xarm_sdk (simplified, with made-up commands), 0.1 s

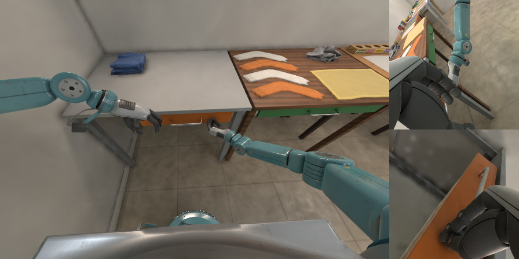R 628 -136 723, 99 1 -14, -1 100 -1, 0, tips 13 46 121, 22 47 125, 3 50 123. L 439 148 919, 1 -9 -100, -14 99 -9, 42, tips 15 -18 124, 21 -75 126, 4 -75 125. Base. Head -3 54. Camera 163 -4 1295, 58 -3 -81, -5 -100 0
right.set_servo_cartesian([628.0, -135.8, 722.6, -177.0, 82.2, -176.3])
right.set_gripper_position(0)
right.move_thumb(12.6, 46.3, 121.4)
right.move_index(22.3, 47.1, 124.6)
right.move_middle(3.3, 50.0, 122.5)
left.set_servo_cartesian([438.8, 148.1, 918.6, -174.9, 0.0, -172.2])
left.set_gripper_position(373)
left.move_thumb(15.5, -18.2, 124.2)
left.move_index(21.2, -75.2, 125.6)
left.move_middle(4.0, -75.5, 125.2)
base.move(0.0, 0.0, 0.0)
head.move(-2.9, 54.4)

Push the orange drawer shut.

right.set_servo_cartesian([641.9, -138.6, 724.6, -177.6, 82.0, -177.3])
right.move_thumb(13.6, 42.3, 121.4)
right.move_index(23.2, 50.1, 125.4)
right.move_middle(2.0, 54.2, 125.6)
left.set_servo_cartesian([439.7, 148.0, 918.1, -174.9, 0.0, -172.2])
left.set_gripper_position(372)
left.move_thumb(15.5, -17.6, 124.3)
left.move_index(21.2, -75.1, 125.6)
left.move_middle(3.8, -75.6, 125.0)
base.move(-0.2, 0.1, 0.0)
